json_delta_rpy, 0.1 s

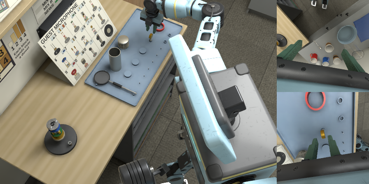R 35 -745 98, -1 0 -100, -75 66 1, 28. L 336 144 454, 0 0 -100, 0 100 0, 110. Base. Camera 388 359 1464, -12 -48 -87, -97 24 1

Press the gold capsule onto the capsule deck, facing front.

{"right": {"position": {"x": 0.2, "y": 0.2, "z": -10.2}}}
